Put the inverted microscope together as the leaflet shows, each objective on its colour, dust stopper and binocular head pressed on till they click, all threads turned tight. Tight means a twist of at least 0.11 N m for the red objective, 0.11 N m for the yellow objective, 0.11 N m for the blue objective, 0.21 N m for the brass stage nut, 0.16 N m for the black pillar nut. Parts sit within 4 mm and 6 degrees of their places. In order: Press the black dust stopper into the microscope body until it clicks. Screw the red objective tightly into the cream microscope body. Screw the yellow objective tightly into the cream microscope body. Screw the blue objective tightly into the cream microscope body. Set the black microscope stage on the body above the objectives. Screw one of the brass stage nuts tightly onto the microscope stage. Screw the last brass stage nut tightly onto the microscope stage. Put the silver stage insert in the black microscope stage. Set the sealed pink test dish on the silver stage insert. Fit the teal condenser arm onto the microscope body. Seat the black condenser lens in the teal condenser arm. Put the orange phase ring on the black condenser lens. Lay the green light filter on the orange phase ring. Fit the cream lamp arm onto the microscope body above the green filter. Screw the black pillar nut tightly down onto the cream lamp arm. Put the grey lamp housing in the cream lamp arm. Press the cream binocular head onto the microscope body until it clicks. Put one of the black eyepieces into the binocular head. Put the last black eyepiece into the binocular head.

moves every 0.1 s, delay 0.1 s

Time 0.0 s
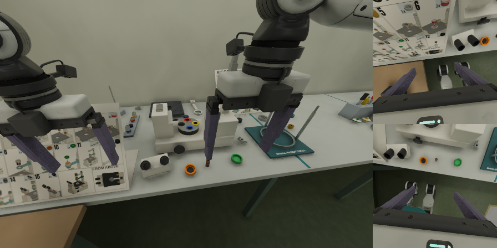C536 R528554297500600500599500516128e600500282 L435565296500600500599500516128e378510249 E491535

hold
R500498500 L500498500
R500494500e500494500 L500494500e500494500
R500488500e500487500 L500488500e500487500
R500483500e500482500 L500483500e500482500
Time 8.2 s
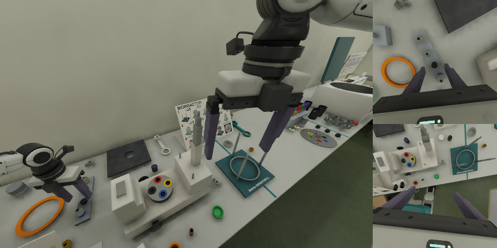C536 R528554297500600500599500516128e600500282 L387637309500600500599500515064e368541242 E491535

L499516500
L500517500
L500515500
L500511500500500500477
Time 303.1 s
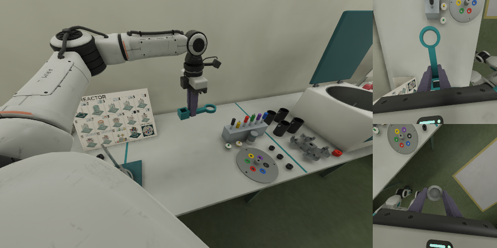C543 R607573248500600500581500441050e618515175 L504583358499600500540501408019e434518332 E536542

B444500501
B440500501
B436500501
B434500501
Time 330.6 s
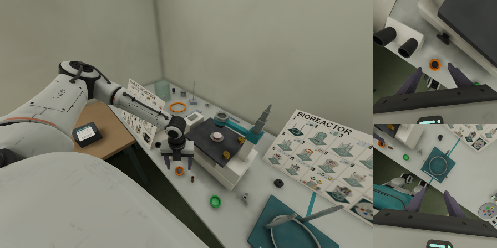C542 R579555235499600501593501464061e617513175 L490637323500600500600500496086e424534332 E536542

hold
L500502500
L500511501
L500520501499500500474
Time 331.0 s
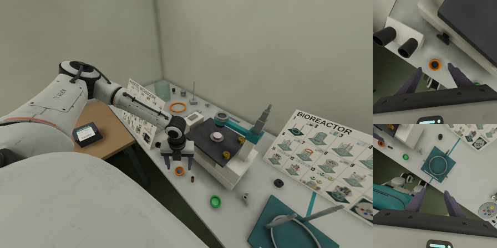C542 R579555235499600500593501464061e617513175 L490638323500600500600500496086e424534332 E536542

Re500500499 L500521501e503515501
L500518501e500518499
L500510500
hold
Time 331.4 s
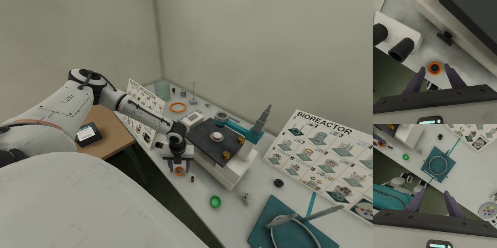C542 R579556235499600500593501464061e617513175 L490647323500600499600500496060e426541332 E536542

hold
L500500500500500500475
R500500500
hold
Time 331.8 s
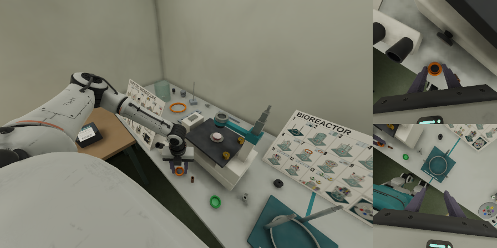C542 R579556235499600500593501464061e617513175 L490648323500600499600500496045e426542332 E536542

hold
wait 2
L500492500
L500483500
L501474501500499500500
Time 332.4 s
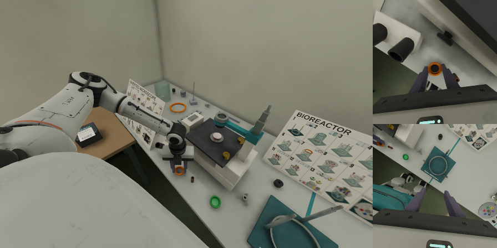C542 R579556235499600500593501464061e617513174 L490644323500600499600500496044e424540332 E536542

L503467502500497500500
L506458502500495500500
L507451503500494500500e497478498
L507448504500493501500e498479498
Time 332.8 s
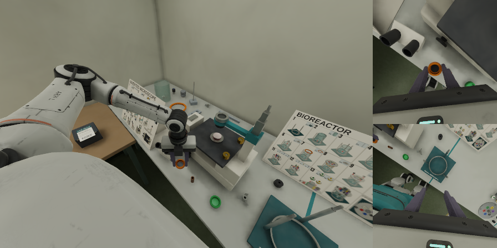C542 R579556235499600500593501464061e617513174 L492629324501600500600499502044e422536331 E536542

L507448504500493501500e500482498
L507448503500493500500e500479497
L508447504500493500500
L508448504499493501500
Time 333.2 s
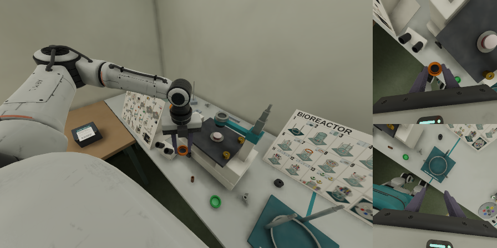C542 R579555235499600500593501464061e617512175 L495601326500600500599500514044e421523330 E536542

L508448504499493500500
L508448504500493500500
L510449505501493500500
L517453508500492501500e519476499
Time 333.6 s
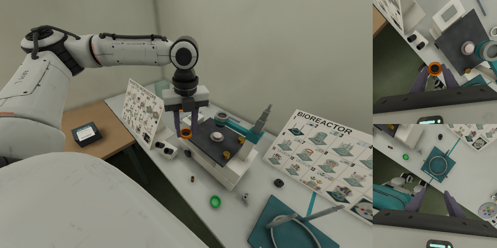C542 R579555235499600500593501464061e617512175 L498580327500600500597500524044e423517329 E536542

L525458512500492500500
L535469517500492500500
L542481521501492500500
L546492523501492500500
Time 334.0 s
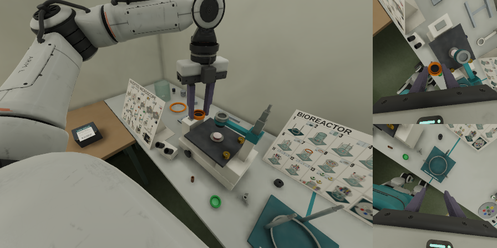C542 R579555235499600500593501464061e617513175 L511564334500600499593501536044e435508329 E536542

L547499524501493499500e547495498
L541503521501494499500
L533506517501495499500
L520512511
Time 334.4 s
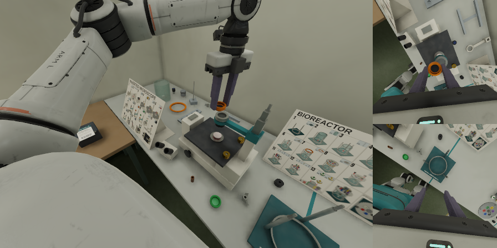C542 R579555235499600500593501464061e617512175 L530563342499600499589501545044e455505328 E536542

L508515506
L502511502
hold
hold
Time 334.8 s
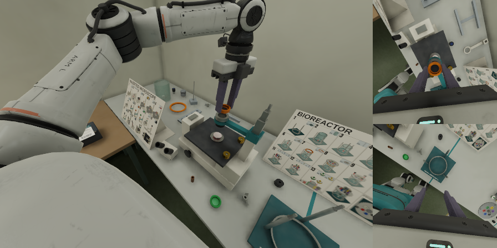C542 R579555235499600500593501464061e617512175 L534567345500600500589500546044e461508329 E536542

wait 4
L500501500
L500503501
L500505501
L500505500
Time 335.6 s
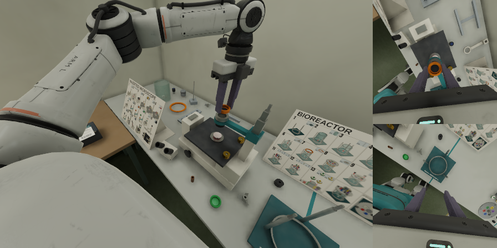C542 R579555235499600500593501464061e617512175 L534568345500600500589500546044e461508329 E536542

L500505500
L500505500
L500505500
L500504500
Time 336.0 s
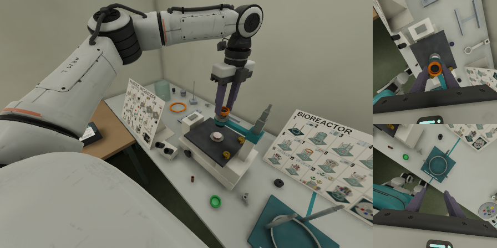C542 R579555235499600500593501464061e617512175 L534570345500600500589500546044e461509329 E536542

L500504500
L500505500
L500505500
L500505500
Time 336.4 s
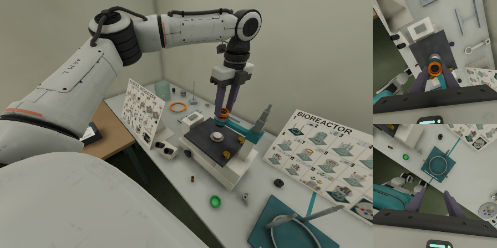C542 R579555235499600500593501464061e617512175 L534572345500600500589500546044e460510330 E536542

L500505500
L500505500
L500504500
hold
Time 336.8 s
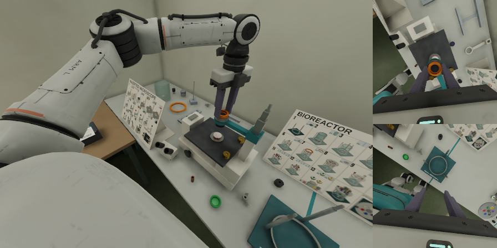C542 R579555235499600500593501464061e617513175 L534574345500600500589500546044e460511330 E536542

L500504500
L500504500501499501500
hold
L500504500500500501500
hold
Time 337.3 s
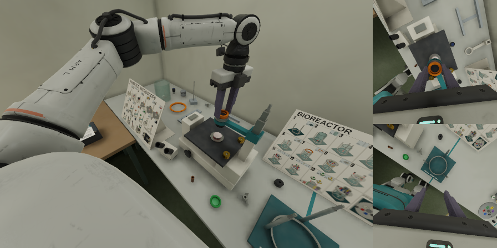C542 R579555235499600500593501464061e617513175 L534574345500600501588499547044e460511330 E536542

hold
L500500500500500500500
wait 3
L500501501500500500511
hold
hold
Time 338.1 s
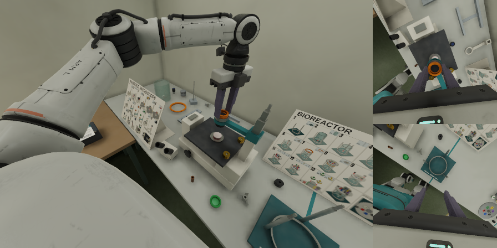C542 R579555235499600500593501464061e617513175 L534574345500600500588500547044e460511330 E536542

hold
hold
hold
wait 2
L500494499
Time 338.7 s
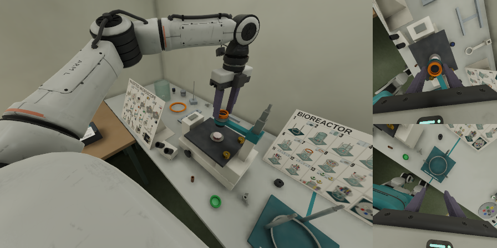C542 R579555235499600500593501464061e617512175 L534574345500600500588500547055e460511330 E536542

L500488498
L500484493501502501500
L499481485500505501500
L498476473500509500500
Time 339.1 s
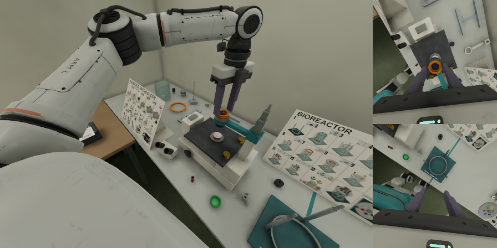C542 R579555235499600500593501464061e617512175 L534570344500600501589500546055e461509329 E536542

L496474463500511500500
L496479455500513500500e494485494
L496488450499514500500e496487495
L496497449499513500500
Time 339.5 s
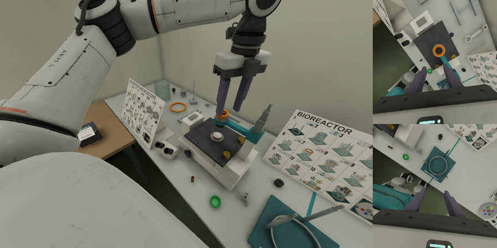C542 R579555235499600500593501464061e617512175 L533559328500600501595500530055e458503327 E536542

L496505450499513500504
L496518456499515501500
L497531464499515501508
L498542474499514500500
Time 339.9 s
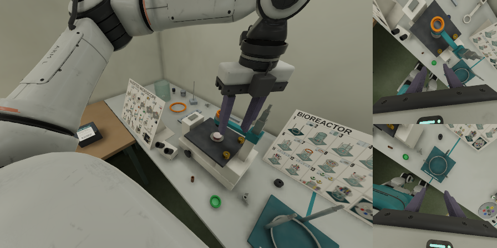C542 R579555235499600500593501464061e617513175 L531562307500600501600500509056e459502327 E536542

L498548484499514500505e506518506
L499551489499514500500e506519506
L499551490500513500505
L499551490500512500500
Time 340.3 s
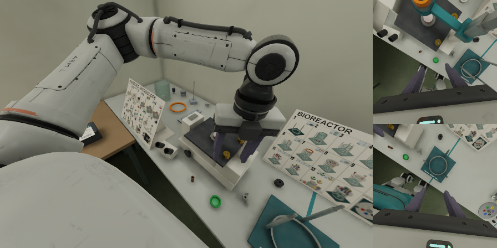C542 R579555235499600500593501464061e617512175 L530582298500600501599500487068e462509329 E536542

L499551490500513499505
L499551490500513499500
L499551491500513500505
L500551491500513500500e514525500
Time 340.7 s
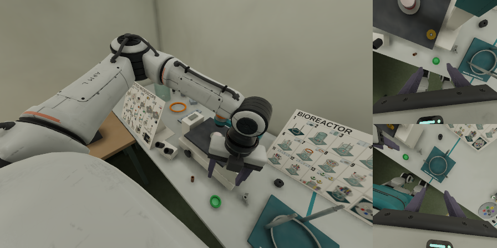C542 R579555235499600500593501464061e617512175 L529608293500600501594500465083e468525331 E536542

L500550490500512500500e515525498
L499545492500510500500e512523498
L499540494500508499500
L500531496500505499500
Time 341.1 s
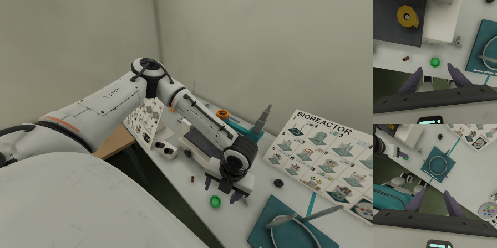C542 R579556235499600500593501464061e617513174 L529631289500600501586501449083e474536330 E536542

L500522499500502500503
L500511500
hold
hold
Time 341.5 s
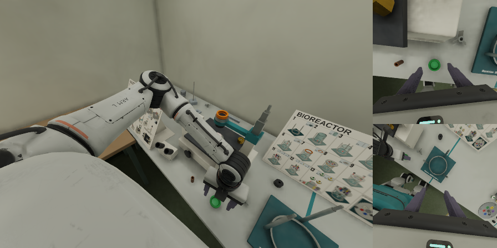C542 R579556235499600500593501464061e617513174 L529639288500600501585501447083e475540330 E536542

hold
hold
L500509501
L500518502499500500474
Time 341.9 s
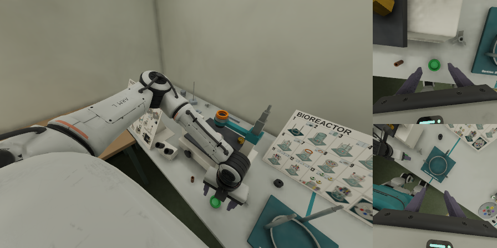C542 R579556235499600500593501464061e617513175 L529640289500600501585500447086e475541330 E536542

L499520502
L499516501
L500508500
L500502500
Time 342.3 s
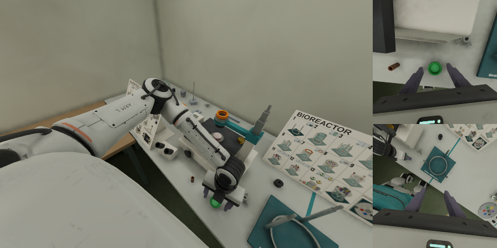C542 R579556235499600500593501464061e617513174 L529647289500600500585500447067e475545329 E536542

hold
L500500500500500499475
hold
L500500500500500500500
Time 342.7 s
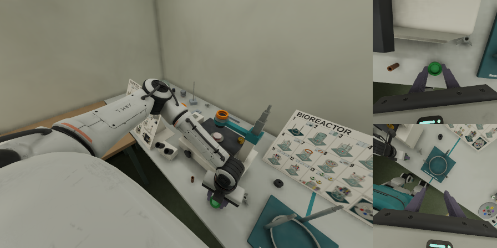C542 R579556235499600500593501464061e617513174 L529647289501600500585499447045e475545329 E536542

hold
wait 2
L500492500
L500484500e499488502
L500476502e497482503
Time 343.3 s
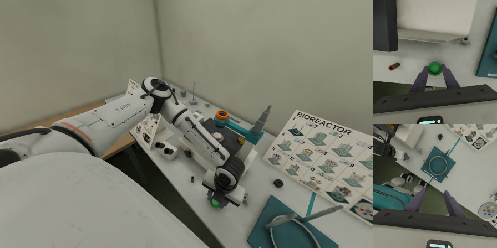C542 R579556235499600500593501464061e617513174 L529645289501600500585499447044e475544330 E536542

L500468504e495478503
L501459506
L501453508
L501450508
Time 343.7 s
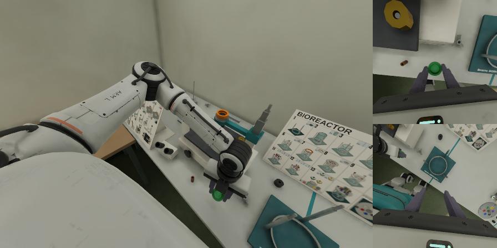C542 R579555235499600500593501464061e617512175 L529628291501600500585499447044e472534331 E536542

L501449508
L500449509e488472499
L500450509e489471497
L501450509
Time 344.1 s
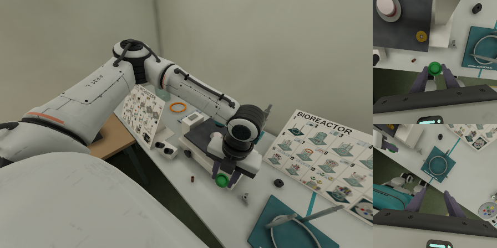C542 R579555235499600500593501464061e617513175 L529605295501600500584499446044e466522332 E536542

L502449509
L501449509
L501450510
L501452514
